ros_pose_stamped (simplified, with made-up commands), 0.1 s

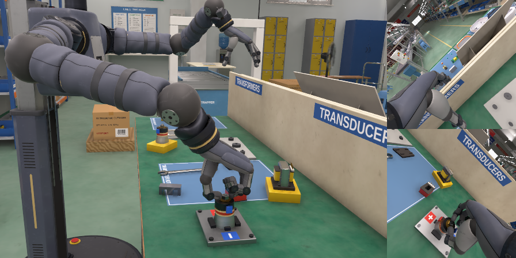R 521 -596 61, -1 0 -100, 92 38 -1, 6, tips 18 32 106, 18 62 108, 7 44 74, -10 40 66, -21 39 59. L 616 89 284, 0 0 -100, -100 0 0, 96, tips 15 12 123, 21 -106 124, 4 -106 125, -13 -107 122, -28 -104 102. Base. Camera 464 -1218 358, -1 97 -24, 100 2 2
right_pose: {position: {x: 0.5214, y: -0.5963, z: 0.0606}, orientation: {x: -0.556, y: -0.831, z: 0.003, w: 0.002}}
right_gripper: {position: 0.0062}
right_thumb: {thumb_x: 0.0176, thumb_y: 0.0318, thumb_z: 0.1060}
right_index: {index_x: 0.0181, index_y: 0.0621, index_z: 0.1082}
right_middle: {middle_x: 0.0066, middle_y: 0.0438, middle_z: 0.0737}
right_ring: {ring_x: -0.0095, ring_y: 0.0401, ring_z: 0.0660}
right_little: {little_x: -0.0215, little_y: 0.0393, little_z: 0.0593}
left_pose: {position: {x: 0.6163, y: 0.0885, z: 0.2836}, orientation: {x: 0.707, y: -0.707, z: 0.000, w: 0.000}}
left_gripper: {position: 0.0960}
left_thumb: {thumb_x: 0.0151, thumb_y: 0.0120, thumb_z: 0.1231}
left_index: {index_x: 0.0211, index_y: -0.1057, index_z: 0.1242}
left_middle: {middle_x: 0.0040, middle_y: -0.1062, middle_z: 0.1253}
left_ring: {ring_x: -0.0125, ring_y: -0.1069, ring_z: 0.1215}
left_little: {little_x: -0.0281, little_y: -0.1044, little_z: 0.1022}
base: {forward: 0.0000, left: 0.0000, turn_left: 0.000}

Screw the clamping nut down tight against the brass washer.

right_pose: {position: {x: 0.5232, y: -0.5951, z: 0.0613}, orientation: {x: -0.387, y: -0.922, z: 0.003, w: 0.002}}
right_gripper: {position: 0.0066}
right_index: {index_x: 0.0180, index_y: 0.0620, index_z: 0.1082}
right_middle: {middle_x: 0.0066, middle_y: 0.0439, middle_z: 0.0739}
right_ring: {ring_x: -0.0096, ring_y: 0.0401, ring_z: 0.0660}
right_little: {little_x: -0.0209, little_y: 0.0393, little_z: 0.0592}
left_pose: {position: {x: 0.6165, y: 0.0887, z: 0.2835}, orientation: {x: 0.707, y: -0.707, z: -0.001, w: 0.000}}
base: {forward: -0.0001, left: 0.0000, turn_left: 0.000}
